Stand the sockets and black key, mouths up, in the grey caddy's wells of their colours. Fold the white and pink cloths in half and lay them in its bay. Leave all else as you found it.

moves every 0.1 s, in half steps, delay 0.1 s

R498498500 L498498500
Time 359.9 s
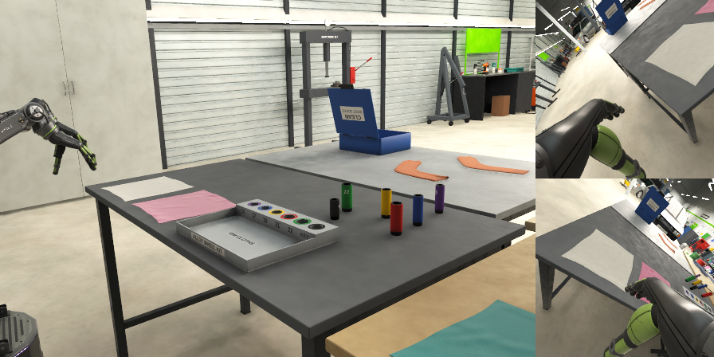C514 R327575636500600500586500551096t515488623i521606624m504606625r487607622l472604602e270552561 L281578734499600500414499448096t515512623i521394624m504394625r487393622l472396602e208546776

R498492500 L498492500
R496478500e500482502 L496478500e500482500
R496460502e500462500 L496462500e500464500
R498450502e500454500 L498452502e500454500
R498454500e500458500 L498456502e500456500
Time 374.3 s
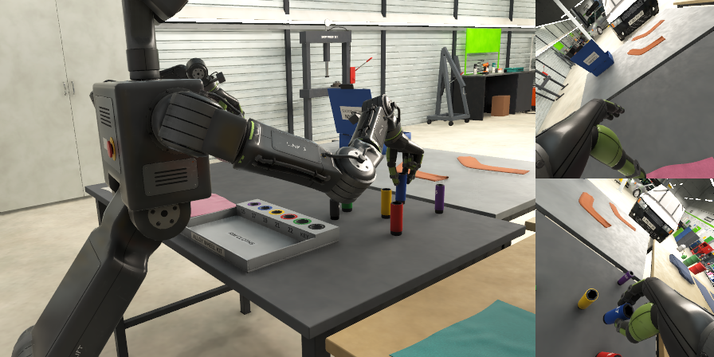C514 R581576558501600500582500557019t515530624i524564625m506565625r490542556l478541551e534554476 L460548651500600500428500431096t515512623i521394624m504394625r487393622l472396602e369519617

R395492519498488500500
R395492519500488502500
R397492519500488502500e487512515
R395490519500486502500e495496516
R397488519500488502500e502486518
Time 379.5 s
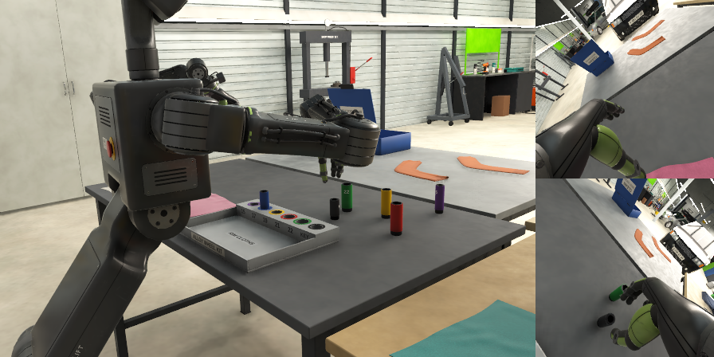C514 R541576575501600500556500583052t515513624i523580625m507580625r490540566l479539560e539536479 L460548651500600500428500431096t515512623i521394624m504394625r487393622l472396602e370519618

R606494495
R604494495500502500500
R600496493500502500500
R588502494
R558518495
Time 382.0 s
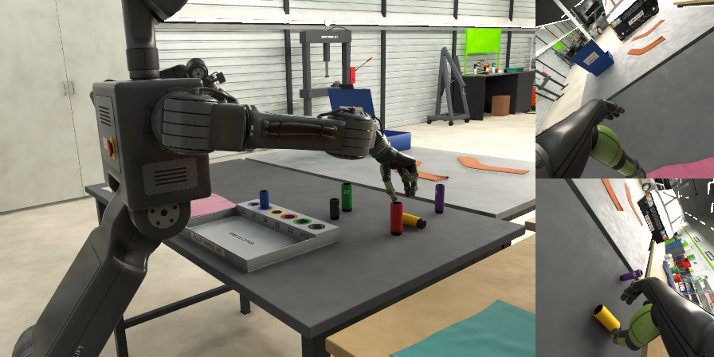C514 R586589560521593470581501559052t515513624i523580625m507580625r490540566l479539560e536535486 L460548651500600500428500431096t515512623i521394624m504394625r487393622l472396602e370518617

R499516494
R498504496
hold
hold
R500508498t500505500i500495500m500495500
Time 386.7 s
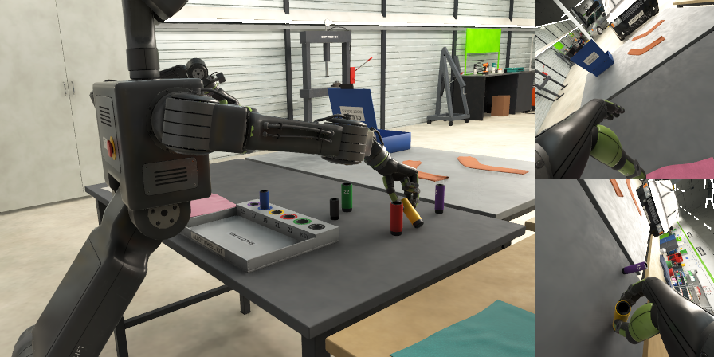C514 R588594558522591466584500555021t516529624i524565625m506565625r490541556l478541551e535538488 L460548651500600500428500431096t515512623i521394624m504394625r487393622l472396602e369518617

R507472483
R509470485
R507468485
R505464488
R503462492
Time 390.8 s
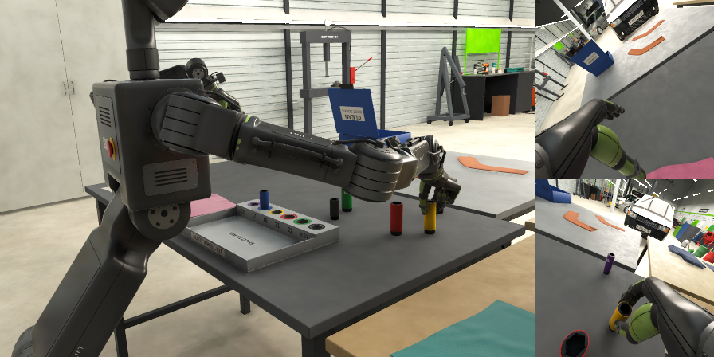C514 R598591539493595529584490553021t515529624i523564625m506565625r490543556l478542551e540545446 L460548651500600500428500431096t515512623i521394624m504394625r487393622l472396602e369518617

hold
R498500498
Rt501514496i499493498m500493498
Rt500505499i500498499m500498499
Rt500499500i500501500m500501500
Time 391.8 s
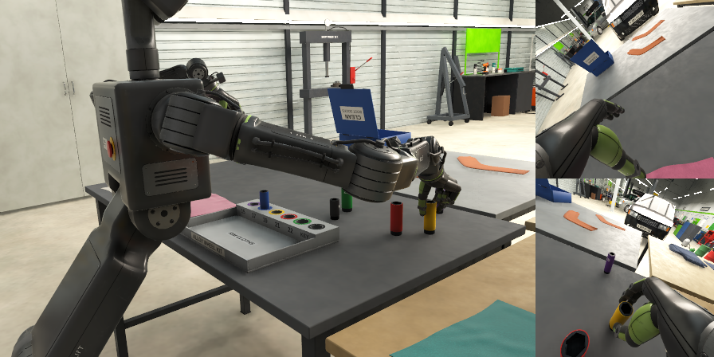C514 R598592539492595529584491553037t515521624i524573625m506572625r490542558l478541552e540545446 L460548651500600500428500431096t515512623i521394624m504394625r487393622l472396602e370519617

Rl501499503
Rr500500504
Rr500500502l500500502
Rr500500502
R500496498498500498500
R498498500490500497500r500500501l501500502
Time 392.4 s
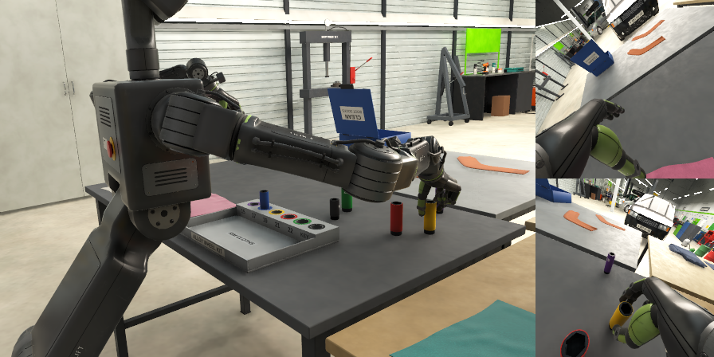C514 R598591539492595529584491553040t515519624i524574625m506574625r490540565l478539558e540545446 L460548651500600500428500431096t515512623i521394624m504394625r487393622l472396602e370518617

R496498502479500494500
R496498504475500492500
R496498504473498492500
R498496504473498492500
R498496502475500492500
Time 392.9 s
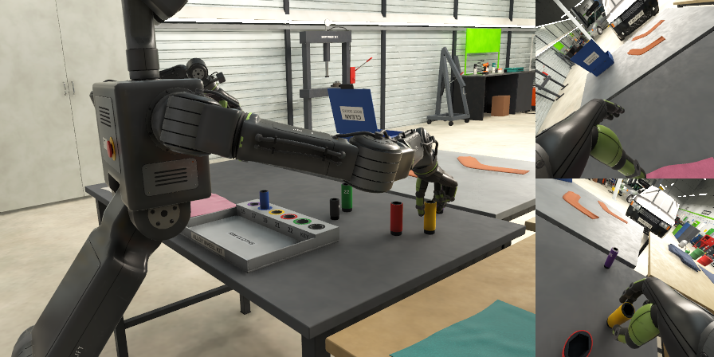C514 R597592539497599512584496554040t515519624i524574625m506574625r490540566l479539559e542542452 L460548651500600500428500431096t515512623i521394624m504394625r487393622l472396602e370518617

R498496500486500495500
hold
hold
R500498498500500500500
hold
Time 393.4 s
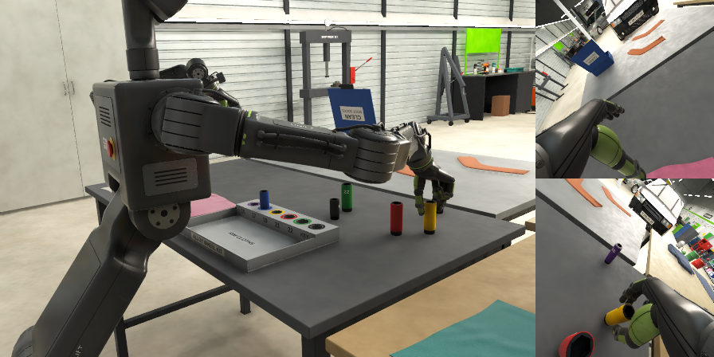C514 R597591539500600500584500555040t515519624i524574625m506574625r490540566l479539559e542540457 L460548651500600500428500431096t515512623i521394624m504394625r487393622l472396602e370518617

Rt500504500i500496500m500496500
hold
Rt500504500i500496500m500496500
Rt500503500i500496500m500496500
Rt500503500
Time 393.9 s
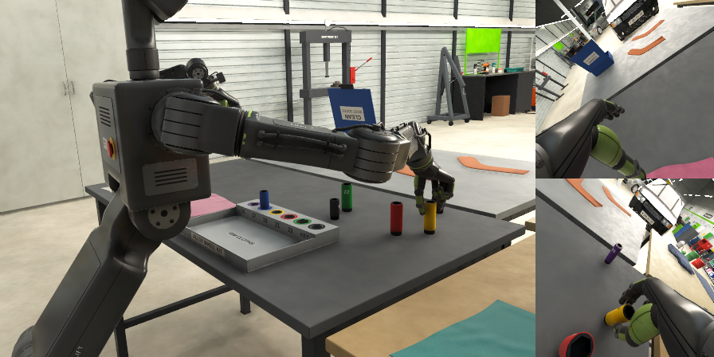C514 R597592539500600500584500555032t515523624i524570625m506570625r490540566l479539559e542540457 L460548651500600500428500431096t515512623i521394624m504394625r487393622l472396602e370518617

Rt500503500
Rt500504500i500499500m500498500
Rt501510498i499496499m500495498r500500497l500500498
Rt501512497i499495499m500494498
Rt500506498i500498499m500496498r500500497l501500497
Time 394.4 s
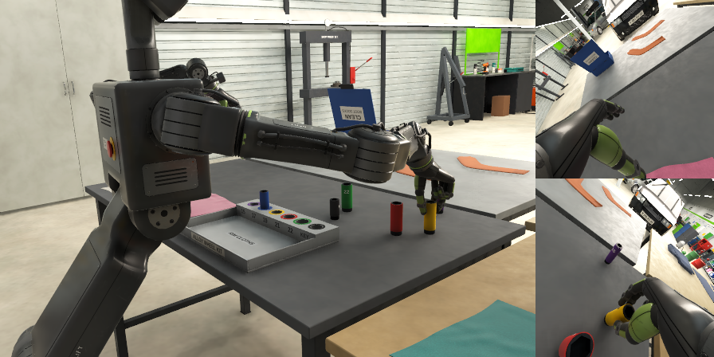C514 R597591539500600500584500555024t515527624i523566625m506567625r490540565l479539559e542540457 L460548651500600500428500431096t515512623i521394624m504394625r487393622l472396602e370518617

Rt500508498i500496499m499494498r500500497
R500498496l501501498
Ri500497500m500495499r500500497l500500498
Rl500500498
Rt500507499i499498500r500501497l500500498
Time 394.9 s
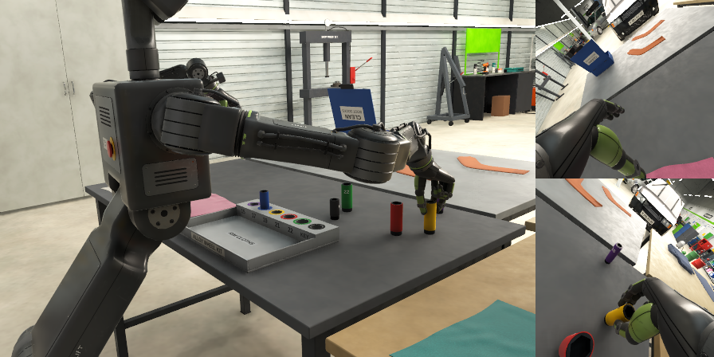C514 R597592539500600500584500555022t516528624i524564625m506566625r490540561l479540555e542540457 L460548651500600500428500431096t515512623i521394624m504394625r487393622l472396602e370518617

Rt500505499i499499500m500496499l500501498
Rt500504499i499500500m500497499
Rt499502500i500501500m500498500r500501499
R500498498r500501501l500500501
Rr500500502
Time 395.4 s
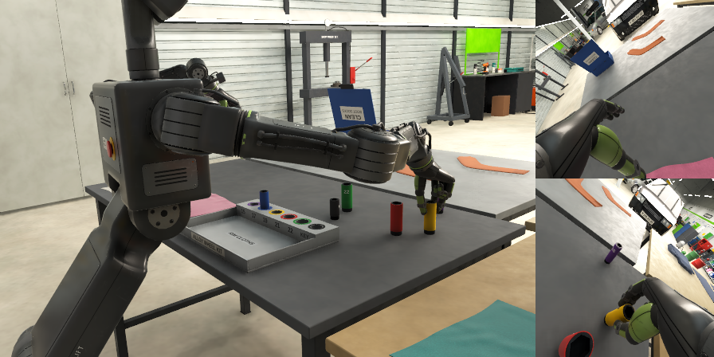C514 R597592539500600500584500555024t515527624i523565625m506566625r490541558l479541552e542540457 L460548651500600500428500431096t515512623i521394624m504394625r487393622l472396602e370519617

Rt500502499m500499499l500500502
Rt500501499r500499502l501499502
Ri500501500r500499503l501499502
R500498498t500503500i501500500m500499500
R500498498t501507499i500498500m500497500r499500500
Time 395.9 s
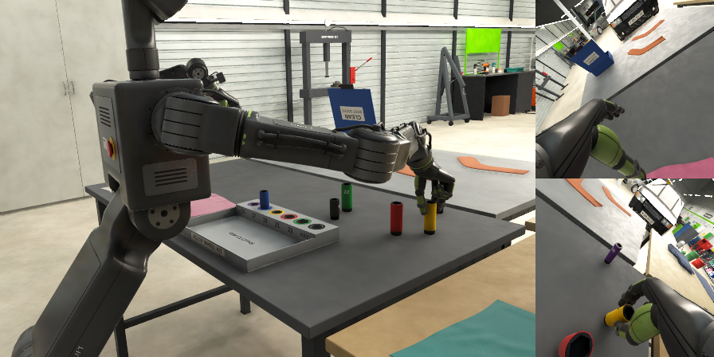C514 R597592539500600500584500555025t515526624i523566625m506566625r490541561l479540555e542540457 L460548651500600500428500431096t515512623i521394624m504394625r487393622l472396602e370519617

Rt501512498i499495499m500495499r500501498l500501499
Rt501517495i499493498m500492497r500500497l500501498
Rm500491497r500501497l500501498
R500498498t501514496r500501497l500501498
R500488498l500501498
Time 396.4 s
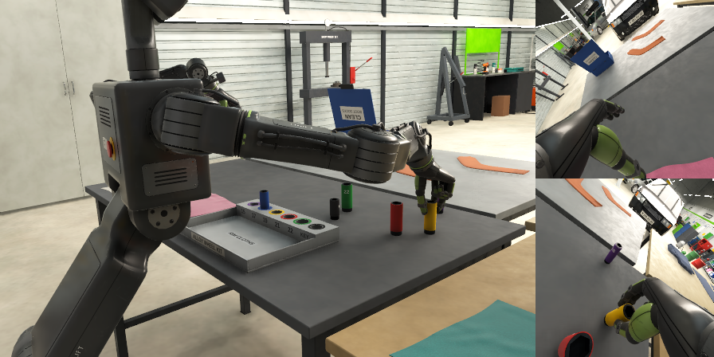C514 R597592539500600500584500555022t515529624i524564625m507566625r490541559l479541554e542540457 L460548651500600500428500431096t515512623i521394624m504394625r487393622l472396602e370519617

R500472498r500501498l500501498
R498444498t501515496
R492416499t501517495i499493498m499490496e508458497
R476402504t501519495i499492498m499489496e508452497
R457402510500498500500t501520494i499491498m499488495e506456497
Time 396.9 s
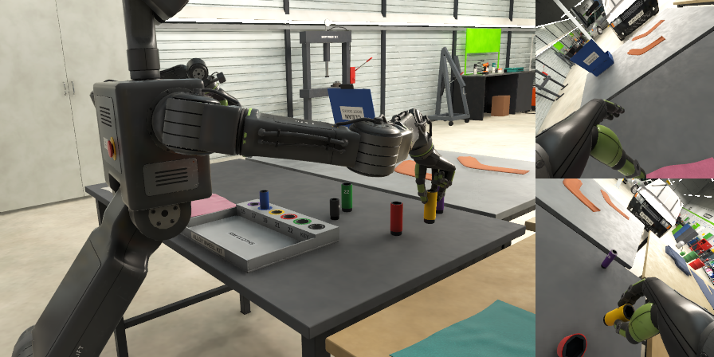C514 R597581539500600500584500555021t515529624i524564625m507566626r490542556l478542551e543535456 L460548651500600500428500431096t515512623i521394624m504394625r487393622l472396602e369518617

R435422514e504466498
R417444519
R404468523500498500500
R398482525
R396494525498498502500
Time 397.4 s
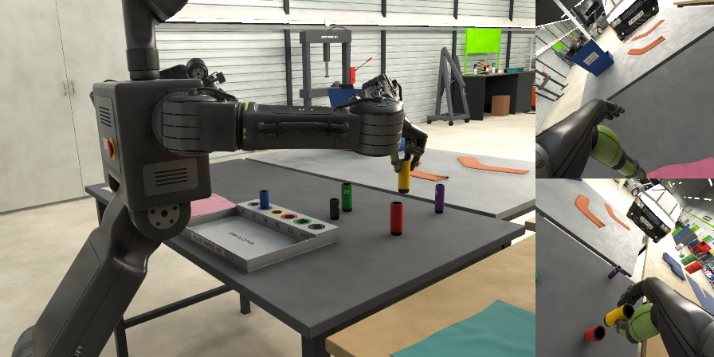C514 R578564545501600500583499556021t515529624i524563625m506566625r490542556l478542551e544527455 L460548651500600500428500431096t515512623i521394624m504394625r487393622l472396602e369518617

R396498525498498502500
R396498525
R394496525500498500500e497498536
R394496523e496494543
R398496523500498500500e493492553
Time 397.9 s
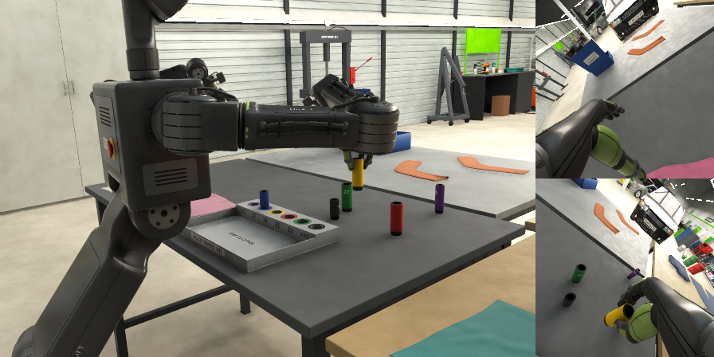C514 R550563552501600500582500557021t515529624i524563625m506566625r490542556l478542551e543528463 L460548651500600500428500431096t515512623i521394624m504394625r487393622l472396602e370518617

R396498525
R396496525
R396494525500498502500
R396496525e474492575
R400502523500498500500e470472575
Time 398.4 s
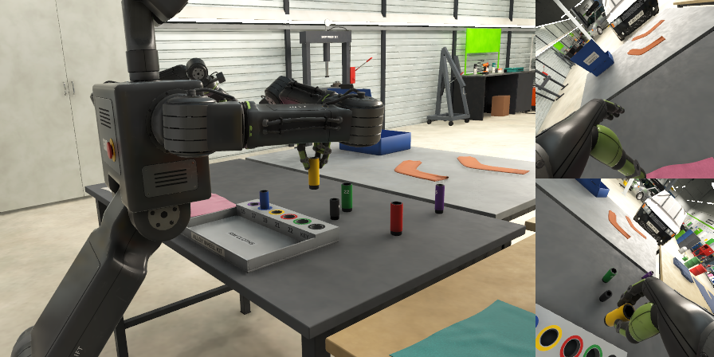C514 R522563560501600500581499558021t515529624i524563625m506566625r490542556l478542551e540527479 L460548651500600500428500431096t515512623i521394624m504394625r487393622l472396602e370519618

R408514522500498500500e470480567
R425532517e471506557 Le502502504
R449546511500498500500
R472554502
R490544499
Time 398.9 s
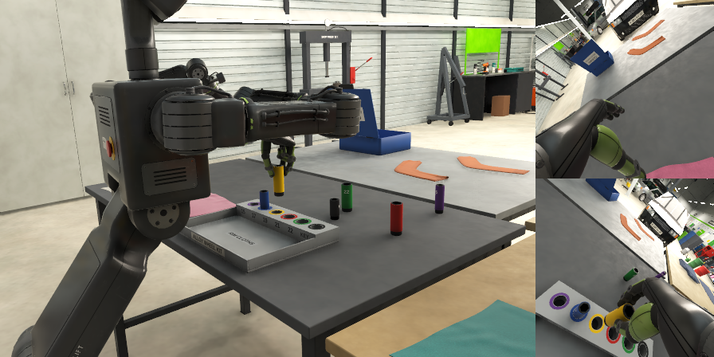C514 R500571566501600500581500559021t515529624i524563625m506566625r490542556l478542551e533526495 L460549651500600500428500431096t515512623i521394624m504394625r487393622l472396602e370519618

R496530496
hold
R500498498
hold
R500496498
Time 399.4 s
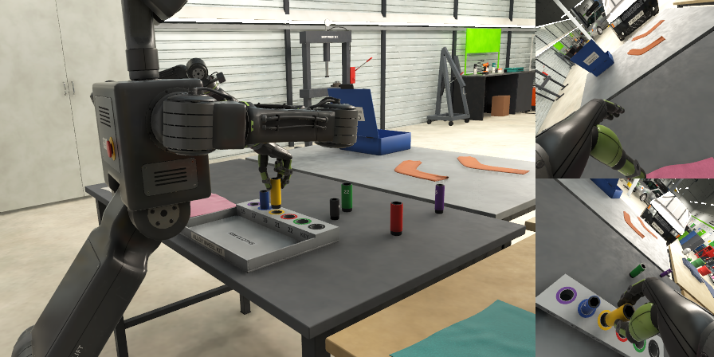C514 R499578566500600500580500559021t515529624i524563625m506566625r490542556l478542551e532531496 L460548651500600500428500431096t515512623i521394624m504394625r487393622l472396602e370519618

R500500498
R498510500504500498500
R498518500
R498522498
R498524498
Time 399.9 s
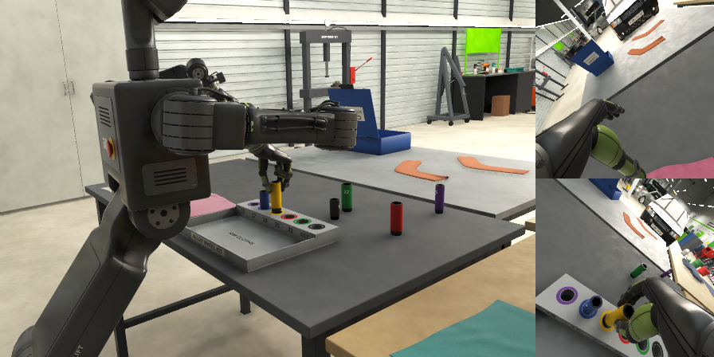C514 R499581567502600502580498559021t515529624i524563625m506566625r490542556l478542551e531532496 L460548651500600500428500431096t515512623i521394624m504394625r487393622l472396602e370519618

R500526498
R500526496
R500526496e496510502
R500518498e498504502
hold
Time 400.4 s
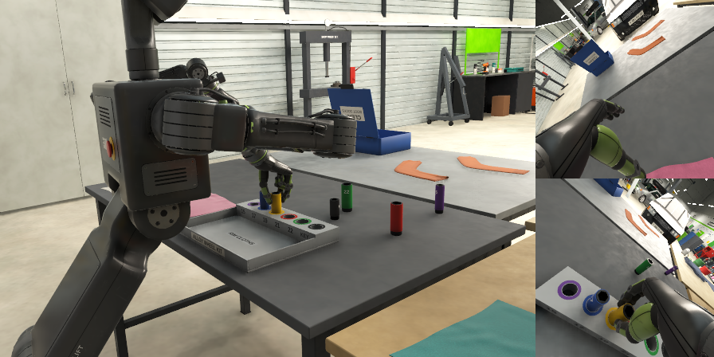C514 R499589567502600501580498559021t515529624i524563625m506566625r490542556l478542551e531537495 L460548651500600500428500431096t515512623i521394624m504394625r487393622l472396602e370519618

hold
hold
Rt501514496i498494498m500490496
Rt500505499i499498499m500497499
Rt500499500i500501500m500501500
R498490496t500497500i501503500m500503500
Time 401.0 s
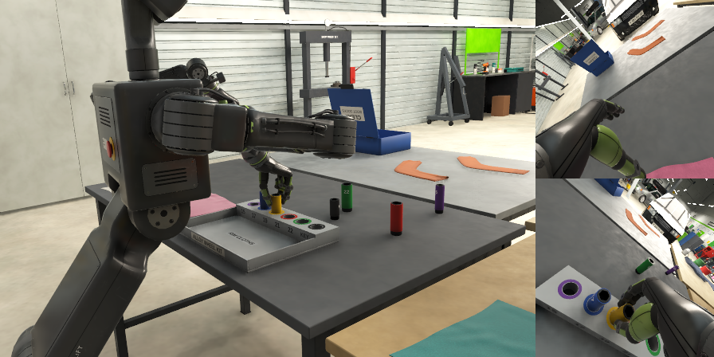C514 R499590567501600502580498559022t515528624i524563625m506566626r490542556l478542551e531537495 L460548651500600500428500431096t515512623i521394624m504394625r487393622l472396602e370519618

R500476496t500496500i501505500m500505500
R502460496t500485500i500517500m500516499r500499502l501498502
R515436493t500487500i499515500m500512500r500498506l500499502
R533420487i499509500r500500505l500498505
R558430477r500499503l500500504e528454457
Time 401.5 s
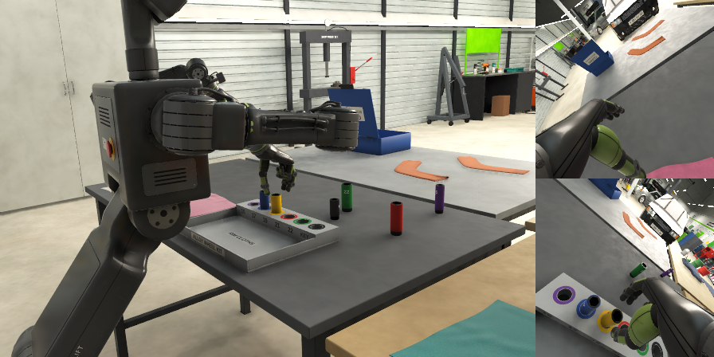C514 R501579566502600502580498559052t515514624i524580625m506581625r490541560l478540553e532533495 L460548651500600500428500431096t515512623i521394624m504394625r487393622l472396602e370519618

R582452469500502500500r500500502l500500502
R595474463r500500502l500500502
R601490463r500500502
R603498463r500500502
R601498463500502500500r500500502l501500501e518492426
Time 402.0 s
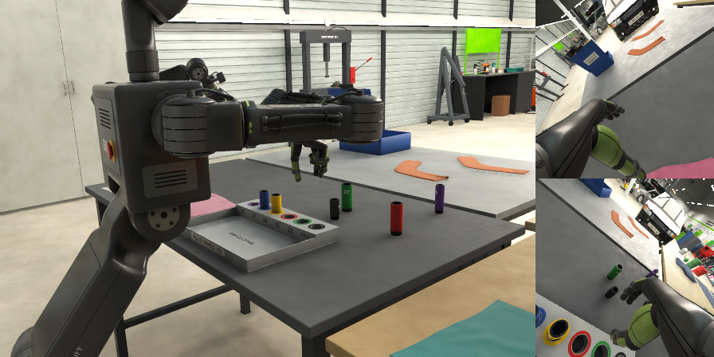C514 R525570558501600501581498559054t515512624i524581625m506581626r490541564l478540558e541526477 L460548651500600500428500431096t515512623i521394624m504394625r487393622l472396602e370520618

R601498463l501500501e512490433
R601496463498502500500r500499501e508498437
R601498461l500499501e505506441
R601498461e503500446
R601498463
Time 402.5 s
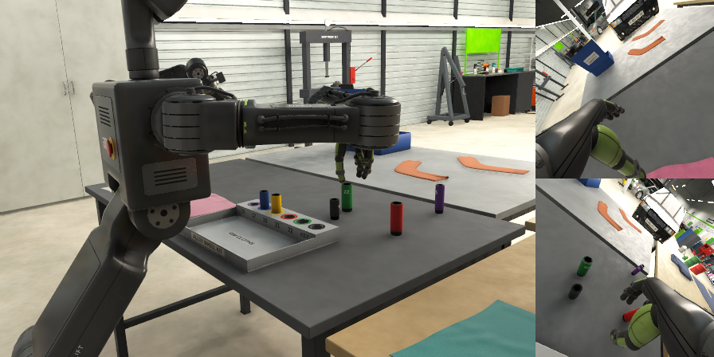C514 R552570548501600500582499558054t515512624i524581625m506581626r490540566l479539559e544525458 L460548651500600500428500431096t515512623i521394624m504394625r487393622l472396602e370519618

R599500463500502500500
R588512468
R570534472
R541540482
R515538493
